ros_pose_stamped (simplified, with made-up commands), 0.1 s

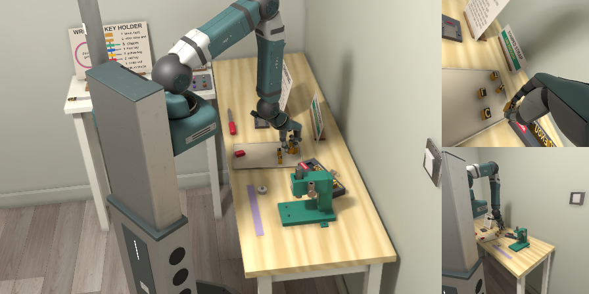R 489 -52 74, -5 -3 -100, 99 -11 -5, 8, tips 15 30 125, 15 62 126, 7 44 69. Base. Camera -763 -1200 1275, 52 64 -57, 74 -67 -7
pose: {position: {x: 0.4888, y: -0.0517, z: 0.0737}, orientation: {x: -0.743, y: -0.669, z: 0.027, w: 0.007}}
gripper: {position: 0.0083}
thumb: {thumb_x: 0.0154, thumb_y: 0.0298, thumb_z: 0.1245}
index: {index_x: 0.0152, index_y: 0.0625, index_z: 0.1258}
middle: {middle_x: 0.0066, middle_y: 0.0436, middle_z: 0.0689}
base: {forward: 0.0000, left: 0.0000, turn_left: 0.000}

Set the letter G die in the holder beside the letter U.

pose: {position: {x: 0.4947, y: -0.1163, z: 0.0736}, orientation: {x: -0.787, y: -0.615, z: 0.035, w: 0.019}}
gripper: {position: 0.0000}
thumb: {thumb_x: 0.0153, thumb_y: 0.0345, thumb_z: 0.1230}
index: {index_x: 0.0162, index_y: 0.0575, index_z: 0.1242}
middle: {middle_x: 0.0066, middle_y: 0.0436, middle_z: 0.0687}
base: {forward: 0.0002, left: 0.0000, turn_left: 0.000}
